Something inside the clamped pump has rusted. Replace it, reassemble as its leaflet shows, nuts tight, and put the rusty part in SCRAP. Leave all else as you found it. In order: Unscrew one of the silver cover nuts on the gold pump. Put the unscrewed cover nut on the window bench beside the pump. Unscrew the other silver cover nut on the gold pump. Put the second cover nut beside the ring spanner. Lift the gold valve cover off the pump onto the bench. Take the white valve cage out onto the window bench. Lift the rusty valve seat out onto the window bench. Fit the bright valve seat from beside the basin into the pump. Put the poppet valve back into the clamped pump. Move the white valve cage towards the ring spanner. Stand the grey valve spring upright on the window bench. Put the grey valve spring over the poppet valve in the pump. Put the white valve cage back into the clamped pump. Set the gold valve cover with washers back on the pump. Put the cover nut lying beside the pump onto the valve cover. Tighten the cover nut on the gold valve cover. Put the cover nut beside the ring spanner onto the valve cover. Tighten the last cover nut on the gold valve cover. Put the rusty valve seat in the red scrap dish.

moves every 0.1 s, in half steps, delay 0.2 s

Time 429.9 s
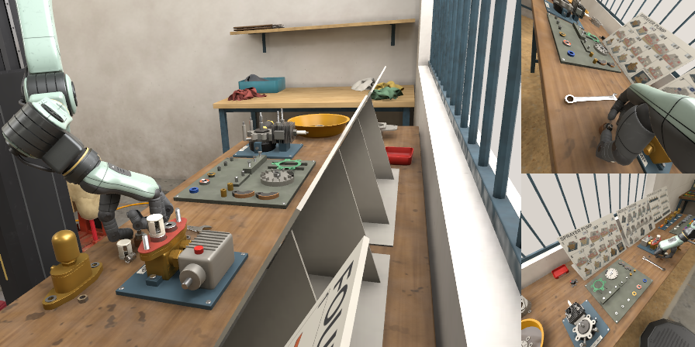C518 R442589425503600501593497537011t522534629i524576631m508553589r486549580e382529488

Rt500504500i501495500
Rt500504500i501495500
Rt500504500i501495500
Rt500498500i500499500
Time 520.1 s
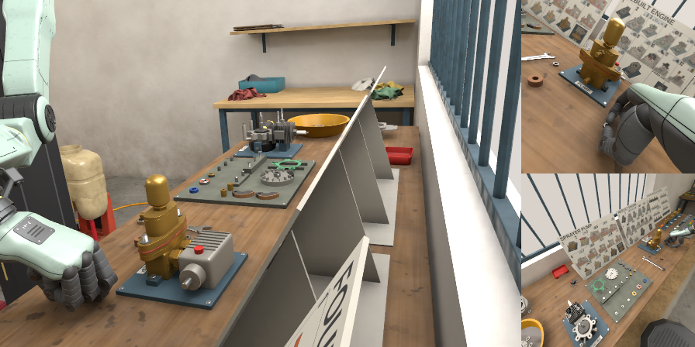C518 R432592381505599513598497481000t523541629i525567631m508553577r487552568e381537459

R501450502500504500500t501505497i501495497m500501499
R505436502500508500500t500503498i500496498
R517436504500508500500i500497499m500500501r500499501
R534442507500508500500i500496498m500499502r500499502
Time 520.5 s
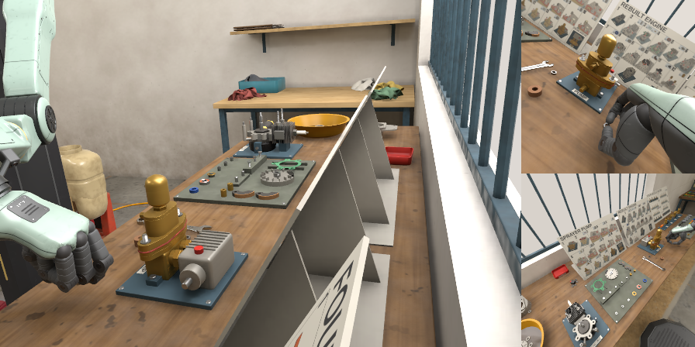C518 R433582381506599513597497477001t523541629i525567631m508554576r487552568e381538459

R558450512500508500500t501504498r500500501
R576460515502508499500t501505498i501495498m500500499r500501500
R581468515502506499500t501506498r500501499
R574476514500506500500t501505498r500500499
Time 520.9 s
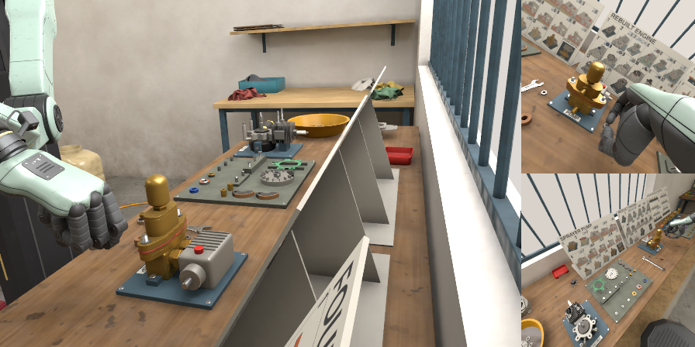C518 R444571384507599512596497471000t523541628i524567631m508553577r487551569e386538460

R554486509t501503498i501497498
R534496507500502500500m500500502r500499501
R515508504t500503499m500500503r500499502
R505514502m500499503r500499503
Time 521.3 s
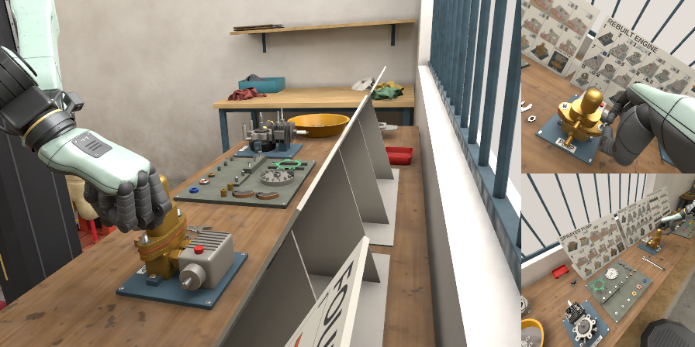C518 R457567386506599512595498468001t523541628i525567631m508554577r487551568e392536460

R502510499499500498500
R500504500
hold
hold
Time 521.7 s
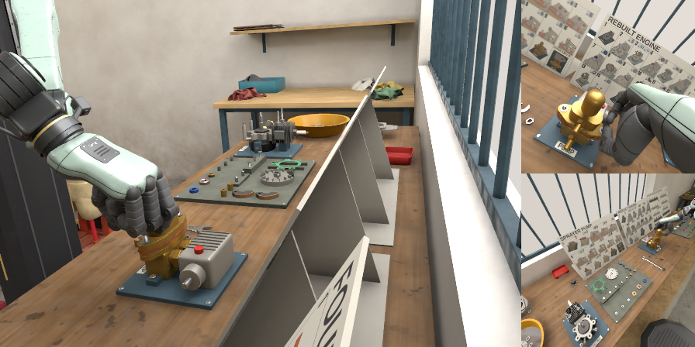C518 R457569386507599512595497468000t523541629i525567631m508553580r487550571e392537461

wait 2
R502500499
R503502501
R502502504
R499502503
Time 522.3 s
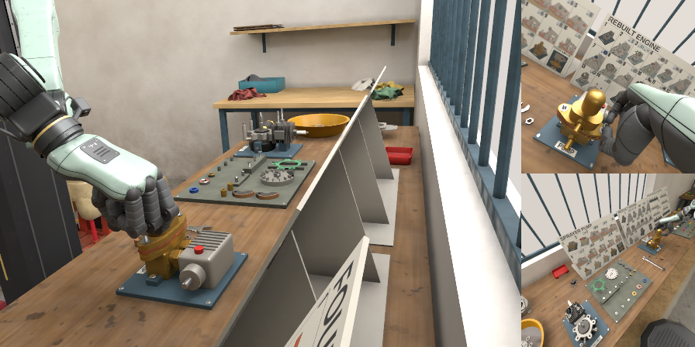C518 R458570386507599512595497468000t523541629i525567631m508553580r487550571e392537461

R496502502
R496502500
R498502496
R500502496
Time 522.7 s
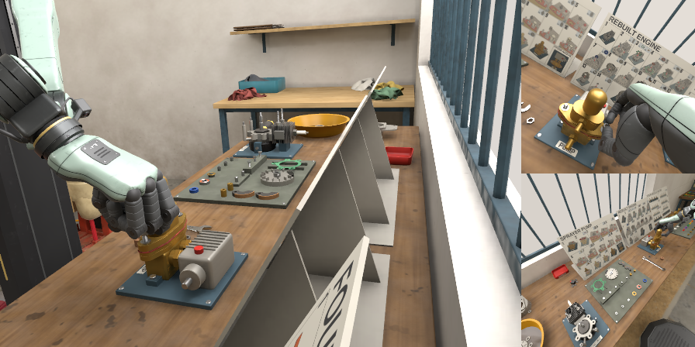C518 R457570387507599512595497468000t523541629i525567631m508553580r487550571e392537462

R503502497
R503500501
R502500504
R502502504
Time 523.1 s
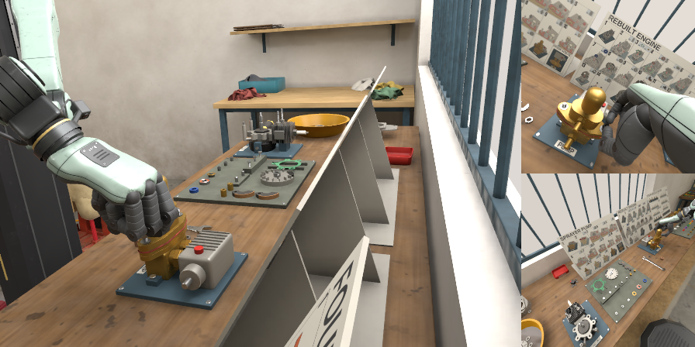C518 R457570386507599512595497468000t523541629i525567631m508553580r487550571e392537461

R501504502
R500504500
hold
hold
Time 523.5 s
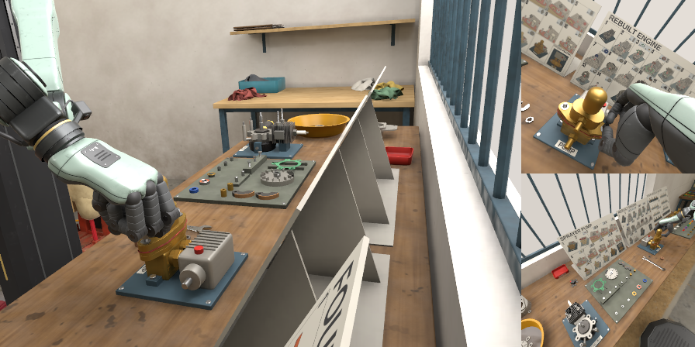C518 R457571386507599512595497468000t522541629i525567631m508553580r487550571e392537461

Ri500498499m500500501
Rt500501500i500499500
Rt500499500i500501500m500500499
Rm500500499
Rt500498500i500502500
hold
Rt500497500i499504500m500500501r500500501
Rt500499500i499504500m500500505r500499504
Rt500501500m500500507r500499506
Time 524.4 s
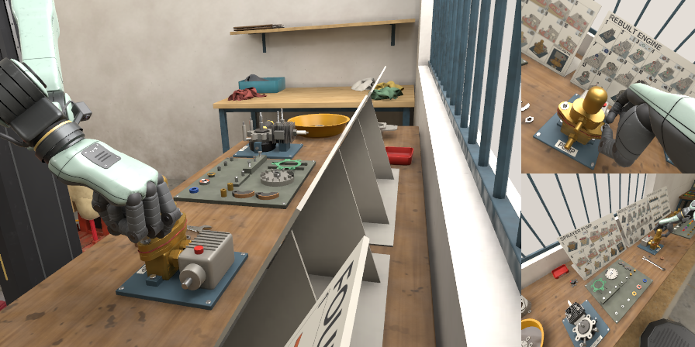C518 R457571386507599512595497468004t522538629i525570631m508553579r487550572e392537461

Rt500502500m500500507r500499506
Rm500500503
Rm500500503r500500502
R499500498r500500501
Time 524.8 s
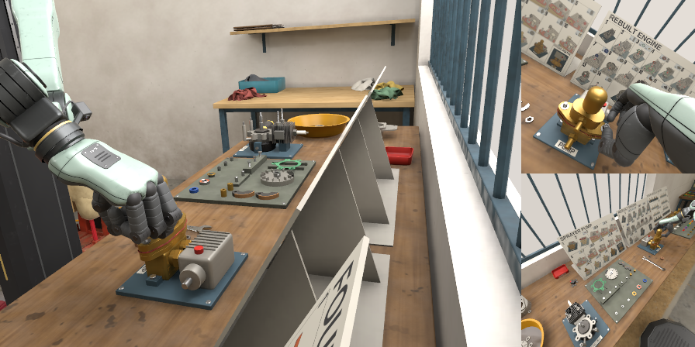C518 R457571386507599512595497468004t522539629i524573631m508552587r487549579e392537461

R492504482
R488508466
R499506472
R512500493
R524498535
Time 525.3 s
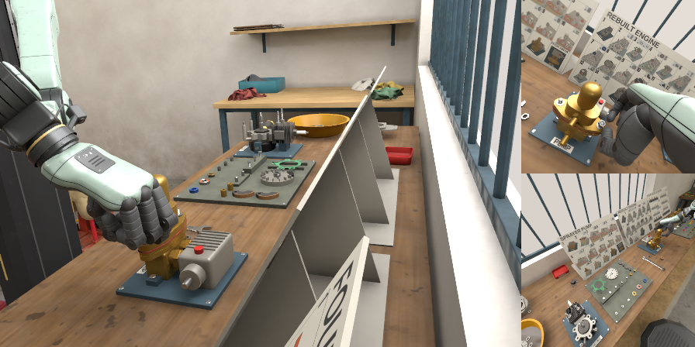C518 R456572382507599512595497468004t522539629i524573631m508552589r487549579e392534458

R523500568
R493502564
R466502537t507504499
R456502478503500501500i500499499
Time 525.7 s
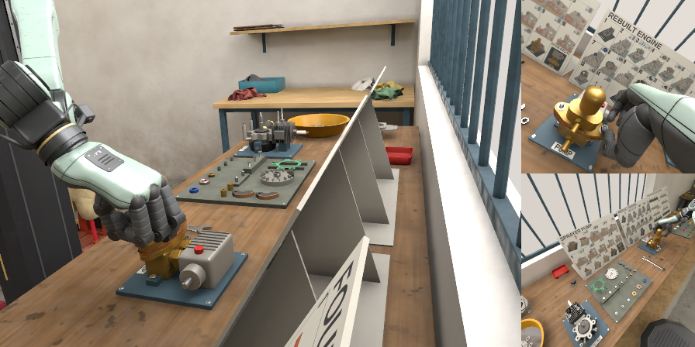C518 R459572389507599512595497468006t519537630i524573631m508552589r487549579e392540465

R466506441t500501500i501492497
R500500439i501492497
R530500470i501491496
R543498525i500499499
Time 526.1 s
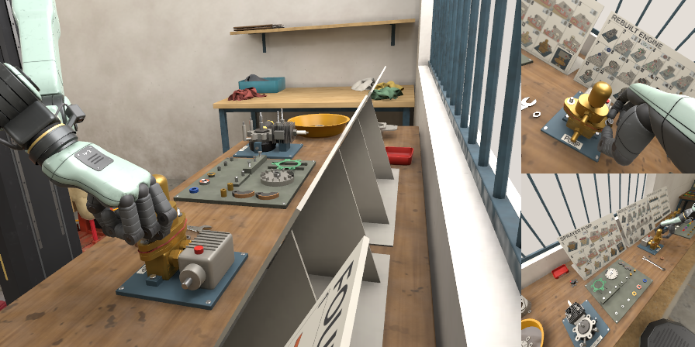C518 R453572384507599513595498468004t523540629i523575632m508552589r487549579e391535459

R534498568
R495500565t502500500i500502501
R465504544t509503500
R457502482t504502499
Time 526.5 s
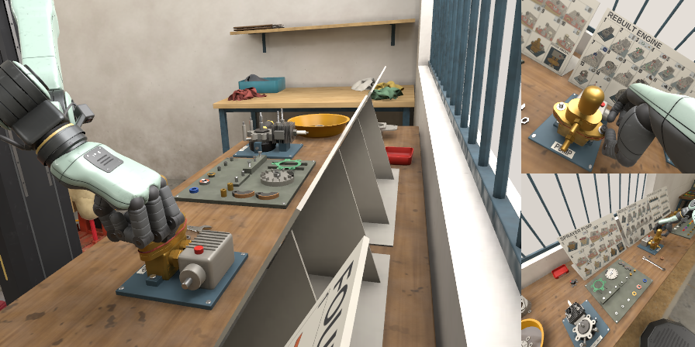C518 R459572389507599513595498468006t516537630i524572630m508552589r487549579e392540465

R468506442t501500499i501492497
R499502437t501500500i501492498
R527502467i501491497
R543498523i500498499
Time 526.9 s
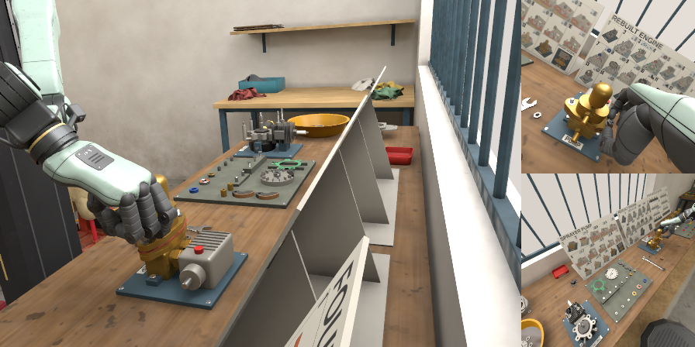C518 R453572384507599513595498468004t523540628i524575631m508552589r487549579e391535459

R533498566i500502500
R495500565
R465504546t509501501i500502501
R458502483t504502500
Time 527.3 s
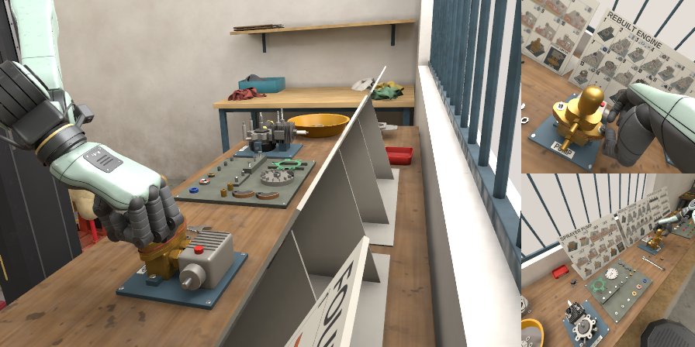C518 R459572388507599513595498468005t516537629i524572630m508552589r487549579e392539465

R468506442t501500500i501492498
R498502435i500492498
R526504465i500491497
R540500522i500498499
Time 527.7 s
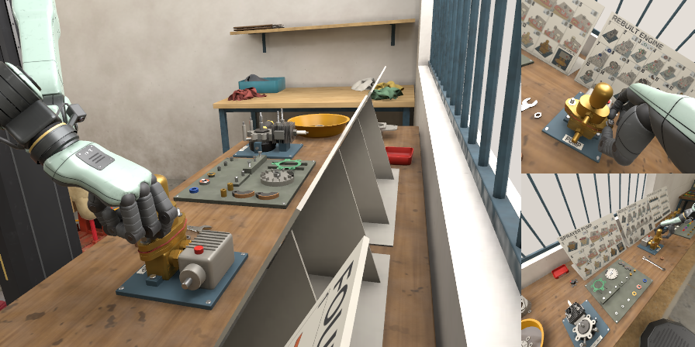C518 R454572384507599512595498469005t523540629i524575632m508552589r487549579e391535459

R531496567i500501500
R495498565
R466502537t505504499
R456504478
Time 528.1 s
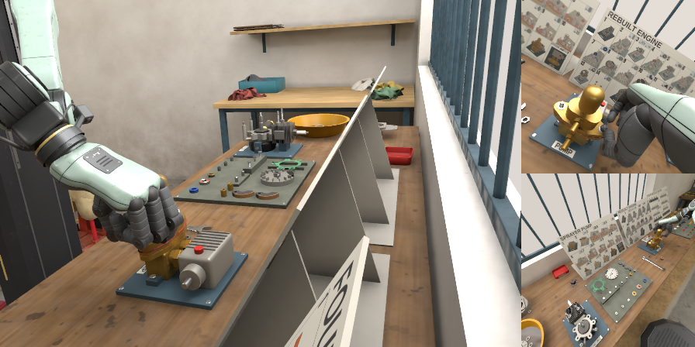C518 R459572390507599513595497468006t520537630i524572630m508552589r487549579e392540465

R465508439
R500500439i501492497
R530502470i501492497
R543498523t499500500i500499500
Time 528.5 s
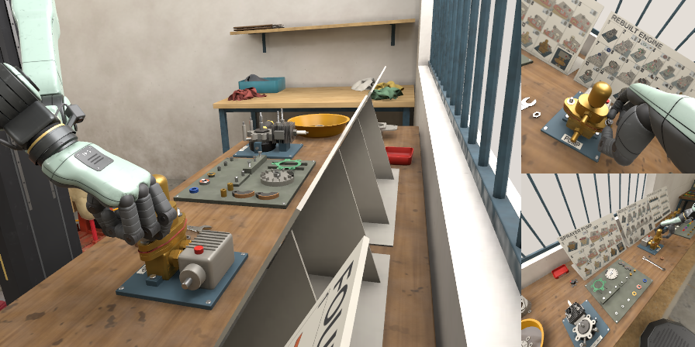C518 R453572384507599513595498468004t523540629i524575631m508552589r487549579e391535459

R531498567
R496500565t502500500i500502501
R465504546t512500501i500501500
R458500483t505502500
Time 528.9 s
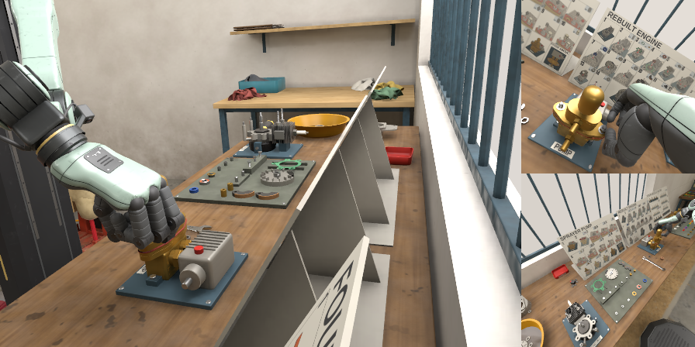C518 R459572388507599513595498468005t513537629i524572630m508552589r487549579e392539465

R466506443t501501500
R498502435i500492497
R527502462t499500500i500491497
R539500520i500498499
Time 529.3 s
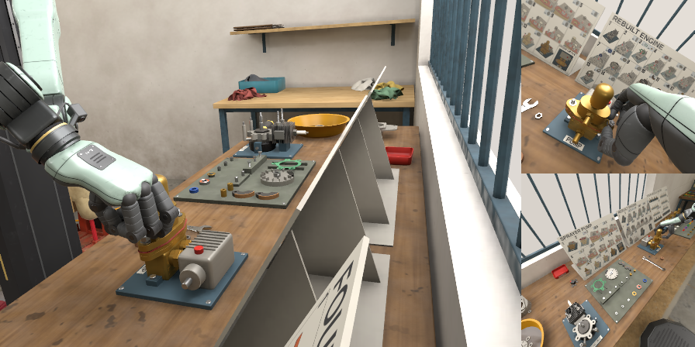C518 R454572384507599512595498469005t523540629i524576631m508552589r487549579e391535459

R529498566i500501501
R496498565i500502501
R466502543t509502500
R456502480t503501500
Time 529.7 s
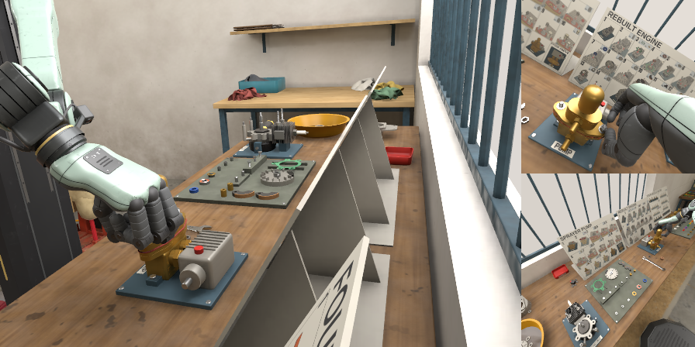C518 R459572389507599513595498468005t517537629i524572630m508552589r487549579e392540465

R467506440i501492497
R498502435i500492497
R529502466i501491497
R540498522i500498499
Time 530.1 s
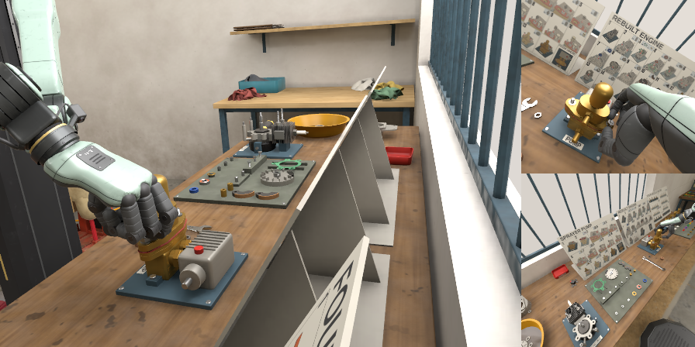C518 R454572384507599513595498469005t523540629i524575631m508552589r487549579e391535459

R530496565i500501500
R496500565i500502501
R466504541
R456502480t503502499
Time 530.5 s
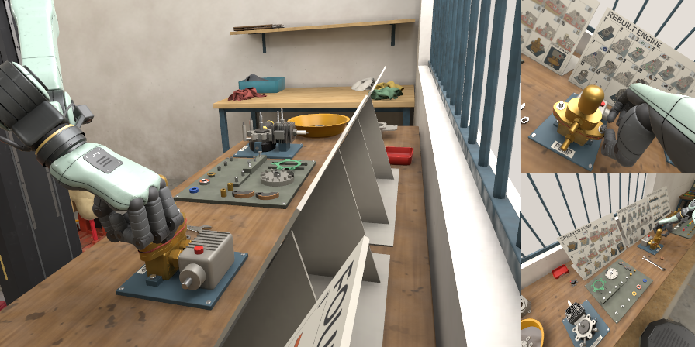C518 R459572389507599513595498468006t519537630i524571630m508552589r487549579e392540465

R466508441t500501500i501492497
R498502435i500493497
R529500466t499500500i500491496
R542498521i500498499
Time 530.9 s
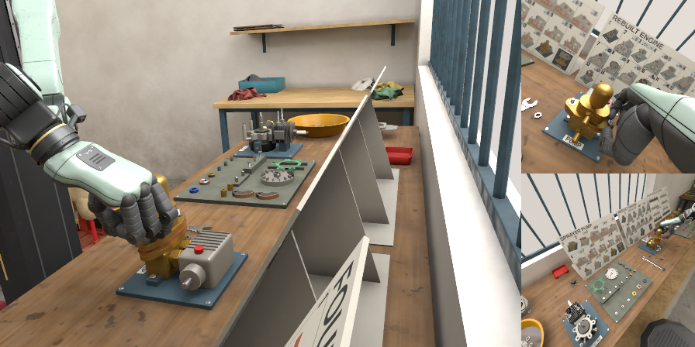C518 R453572384507599513595498469005t523540629i524575632m508552589r487549579e391535459

R530498565i500501501
R496500565
R465504546t509502500
R457500482t504502500
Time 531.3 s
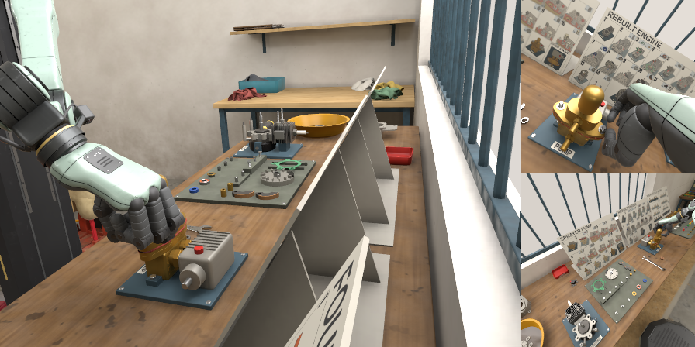C518 R459572389507599513595498468006t516537629i524572630m508552589r487549579e392540465

R467506440t501501500i501492497
R498502435i501492496
R527502462i501492496
R540498522i500498499
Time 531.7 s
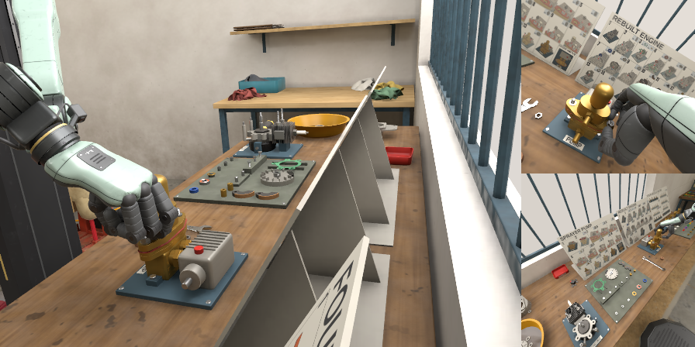C518 R454572384507599513595498469004t522540629i524575632m508552589r487549579e391535459

R530496565i500501501
R496500565
R466504543t509501500
R457502482t504501500
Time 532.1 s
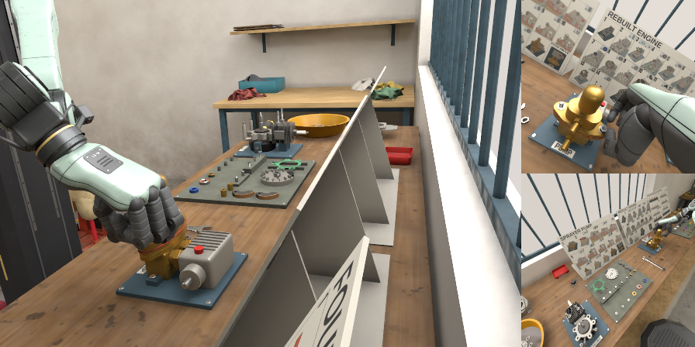C518 R459572389507599513595498468005t516538629i524572630m508552589r487549579e392540465

R466506441t501500500
R498500435i500493497
R521500447i500492497
R525502478i500498500
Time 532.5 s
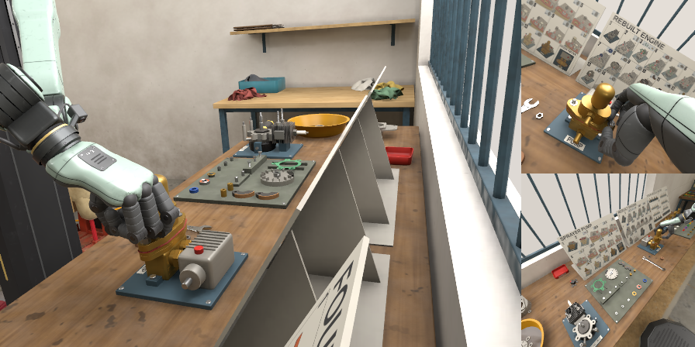C518 R454572385507599512595497469005t523540629i524576632m508552589r487549579e391535459

R512498497i500501501
R504496505
hold
R502500504
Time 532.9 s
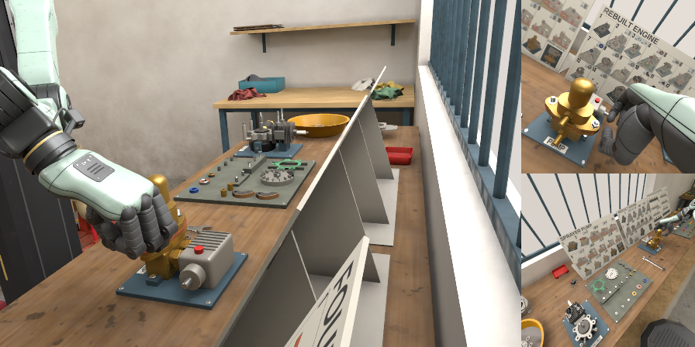C518 R458573381507599513595498468003t522540629i524572631m508552589r487549579e393533457

R513500536
R519500568
R493500564
R463502546t512499502
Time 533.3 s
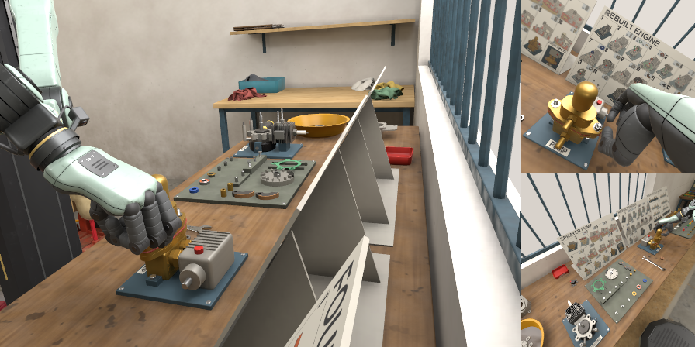C518 R459572385507599512595497468003t516540628i524572631m508552589r487549579e393537462

R458502499t510499501
R471502447t502500500
R500504435i500493497
R521500441
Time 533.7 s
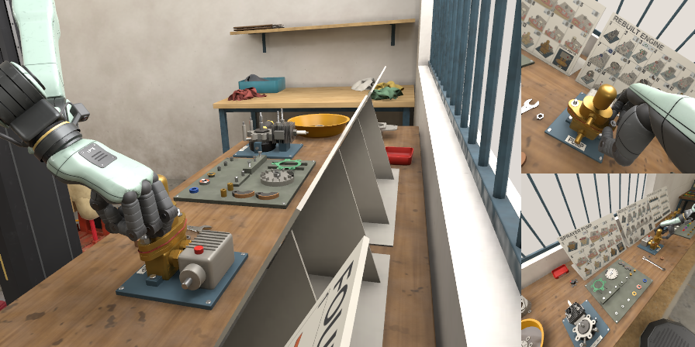C518 R455572390507599513595497470006t522540629i525577633m508552589r487549579e391538462

R521496478i498500499
R521502550i500501500
R496498567
R471498550
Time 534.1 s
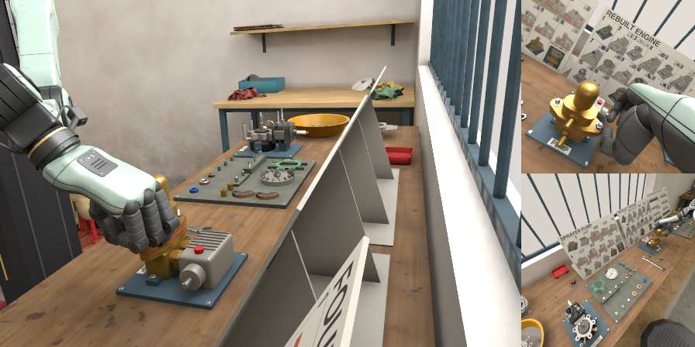C518 R458573384507599513595498468003t520540629i524571630m508552589r487549579e393537462

R462500484i500501501
R471508443i501492497
R500502435i501493498
R521500443i499495499
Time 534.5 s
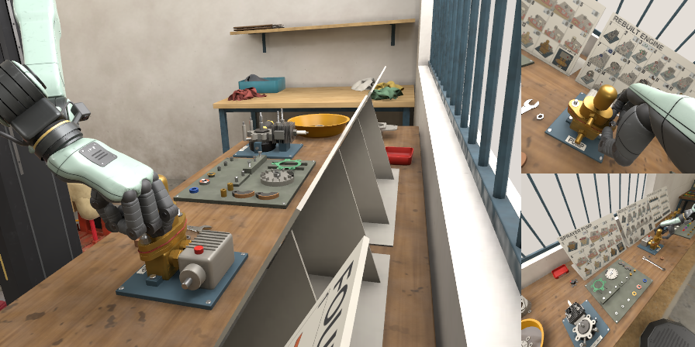C518 R455572390507599514595497469005t523540629i525577632m508552589r487549579e391538463

R529502501
R525500557500502500500i499501500
R497496569
R470498546
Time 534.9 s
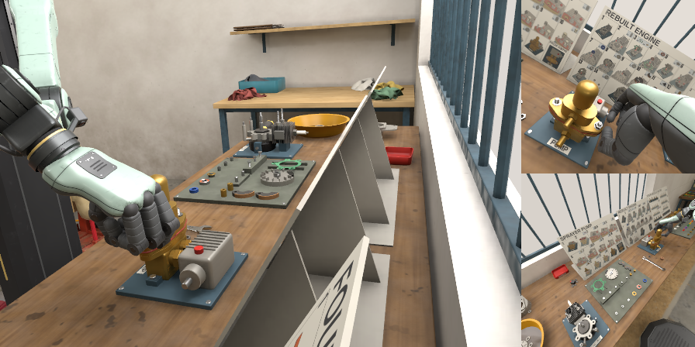C518 R458573384507599513595498468003t519539629i525571630m508552589r487549579e393537462

R459502481
R465508439503498501500
R491502439i501492497
R505498441i500494498
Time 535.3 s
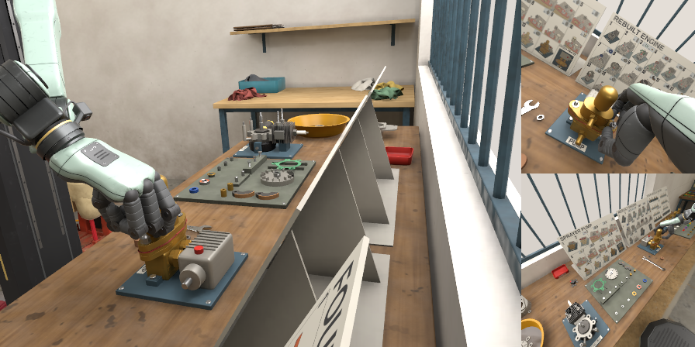C518 R455573390507599514595497469006t523540629i524577632m508552589r487549579e391538463

R506502463i500494498
Ri499500500
R506496508i499502501
hold
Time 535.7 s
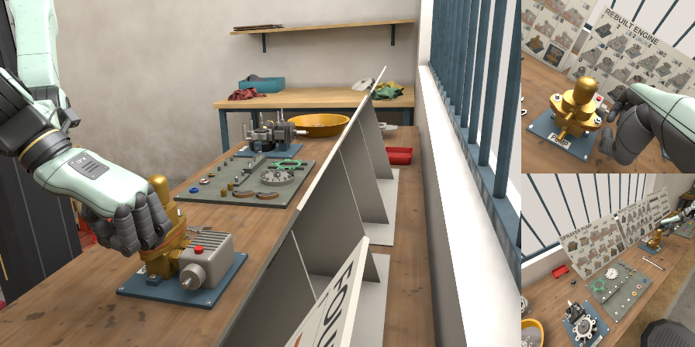C518 R454573380507599513595498468002t523540629i524570629m508552589r487549579e392534457

R503500503i500502501
hold
R499502498
R498500501
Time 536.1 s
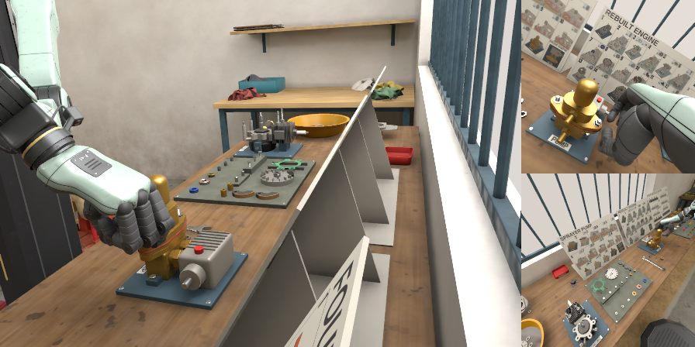C518 R456573381507599513595498468003t523540629i524572631m508552589r487549579e392534458

R500498500
R507498497
R515500500
R523502534
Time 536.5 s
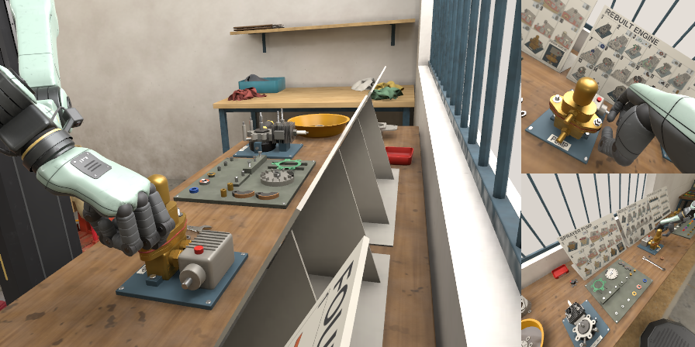C518 R456572381507599512595498468003t523540629i524573631m508552589r487549579e392534458

R522500567
R494500566
R467502545t509503500
R459500481t503502500
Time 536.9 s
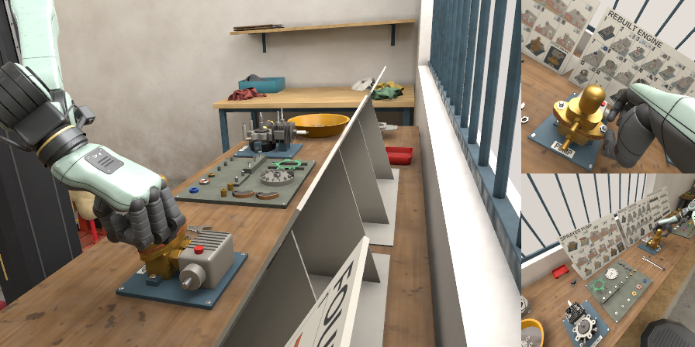C518 R459572389507599512595497468006t517538629i524573631m508552589r487549579e392540465

R466506441t501500500i501492497
R498502435i500492497
R520498444i499493497
R534502509t499500500i500497499
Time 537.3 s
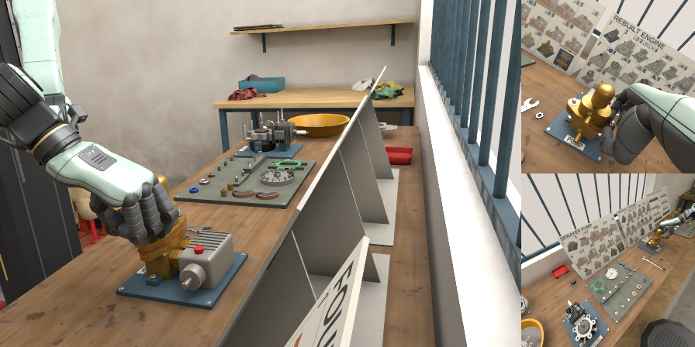C518 R455573387506599512595498470005t523540629i525576632m508552589r487549579e391536460

R530500563i500501501
R500498570
R468498542t506503499
R456502480i500499499
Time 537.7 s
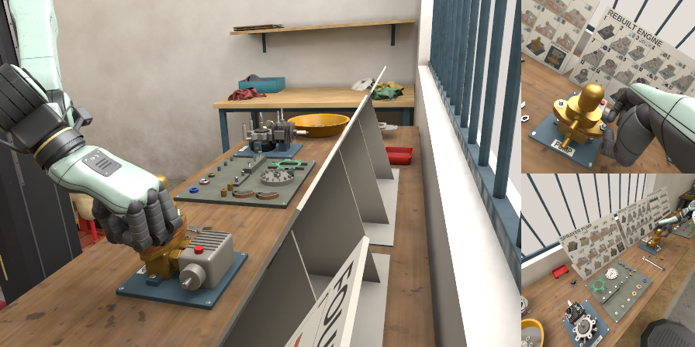C518 R459573389507599513595498468005t519538629i524571630m508552589r487549579e392540465

R465508439t501501500i502491496
R491502439i501492496
R504498444t499500500i499493497
R509502475
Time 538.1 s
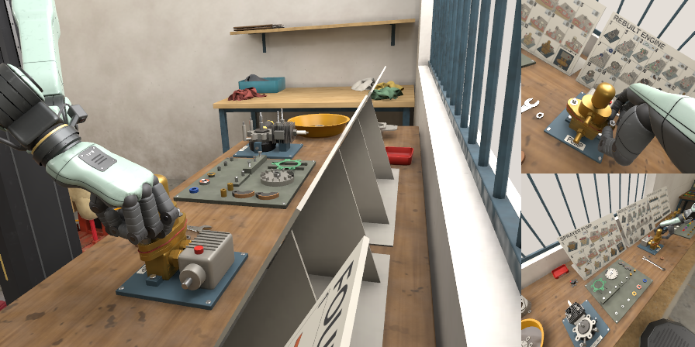C518 R455573387506599512595498470005t523540629i525576632m508552589r487549579e391536460

R507498495i499501501
R506496508
R505498507
hold
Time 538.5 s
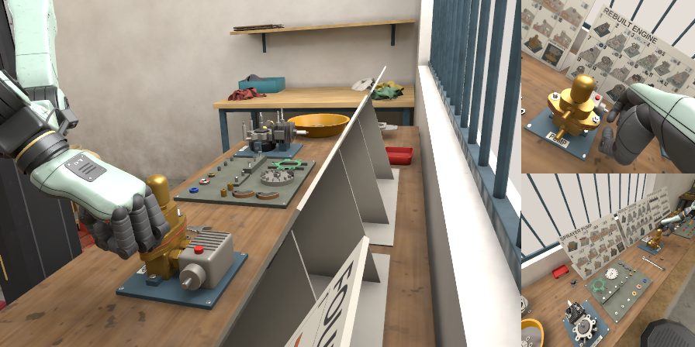C518 R455573381507599513595498468002t522541628i524571630m508552589r487549579e392534458

Ri500501500
hold
hold
hold
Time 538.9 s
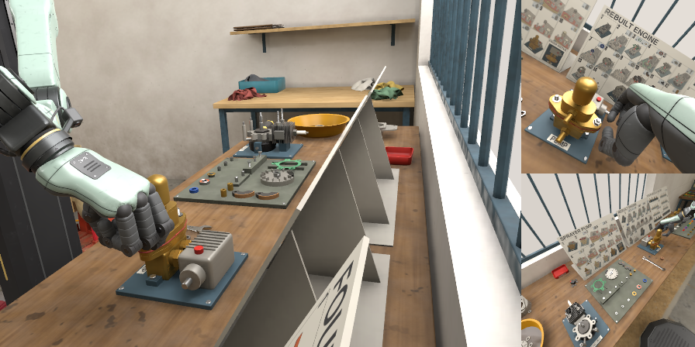C518 R456573381507599513595498468003t522540628i524572630m508552589r487549579e392534458

hold
R501502508500502500500t500496500i499503500
R506500519500504500500
R508500525500504500500i500502500
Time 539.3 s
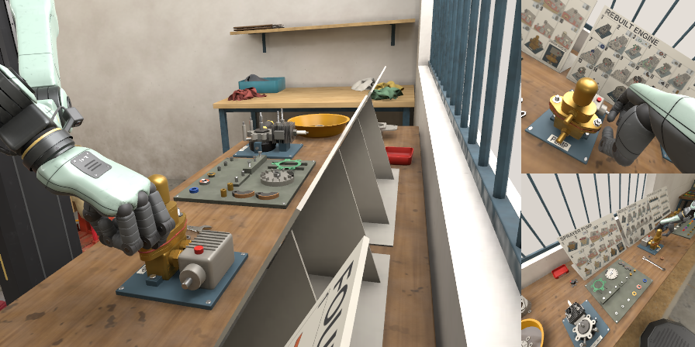C518 R456573381507599512595498468003t522540628i524573630m508552589r487549579e392535459

R507500521500504500500
R504502514
hold
R500500500
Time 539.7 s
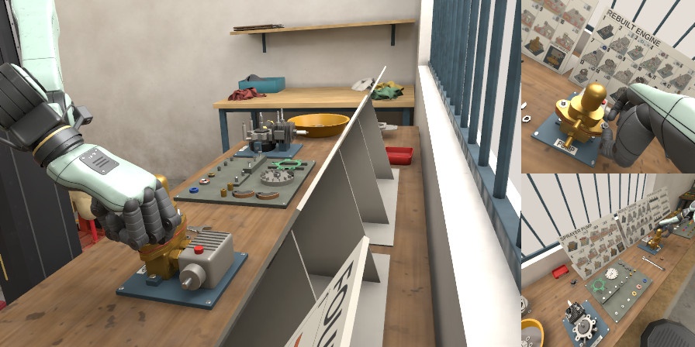C518 R457573386507599512594498465008t522537628i524576630m508552589r487549579e392538463

hold
Rt500501500i500499500
Rt500505500i500495500
hold
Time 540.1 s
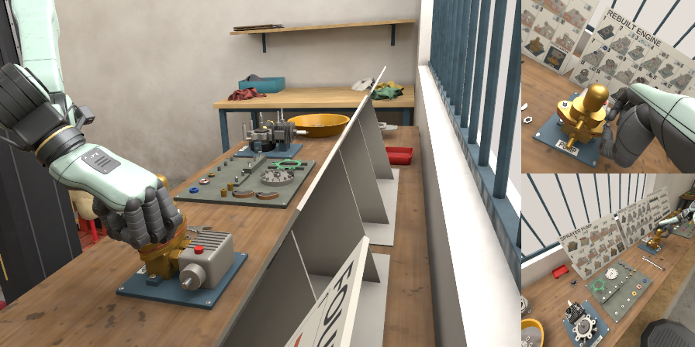C518 R457573386507599512594498465008t522537628i524575630m508552589r487549579e392538463

Ri500495500
Rt500497500i500495500
Ri500495500
Ri500495500
